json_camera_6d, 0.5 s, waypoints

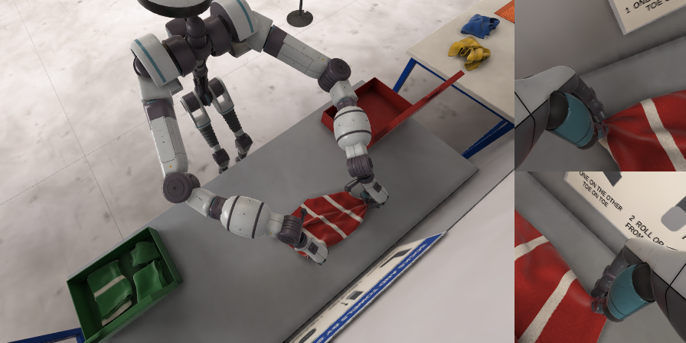R 241 351 1057, 8 43 90, 79 52 -32, 0, tips 21 44 154, 29 63 155, 5 63 154. L 515 140 1135, 9 42 90, -84 -45 29, 0, tips 24 -51 151, 30 -74 154, 6 -70 153. Base. Camera 1988, -7 -42 -90
{"right": {"position": [0.241, 0.351, 1.057], "rotation": [0.607, -0.738, 0.295, 0.791, 0.523, -0.319], "gripper": 0.000, "thumb": [0.021, 0.044, 0.154], "index": [0.029, 0.063, 0.155], "middle": [0.005, 0.063, 0.154]}, "left": {"position": [0.515, 0.140, 1.135], "rotation": [-0.530, 0.787, -0.314, -0.843, -0.450, 0.294], "gripper": 0.000, "thumb": [0.024, -0.051, 0.151], "index": [0.030, -0.074, 0.154], "middle": [0.006, -0.070, 0.153]}, "base": [0.000, 0.000, 0.000]}

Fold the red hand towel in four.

{"right": {"position": [0.232, 0.336, 1.033], "rotation": [0.643, -0.713, 0.281, 0.762, 0.560, -0.325], "gripper": 0.000, "thumb": [0.025, 0.078, 0.139], "index": [0.028, 0.040, 0.144], "middle": [0.006, 0.053, 0.149]}, "left": {"position": [0.512, 0.121, 1.111], "rotation": [-0.580, 0.759, -0.297, -0.811, -0.500, 0.304], "gripper": 0.000, "thumb": [0.025, -0.075, 0.141], "index": [0.029, -0.055, 0.147], "middle": [0.006, -0.061, 0.150]}, "base": [0.000, 0.000, 0.000]}
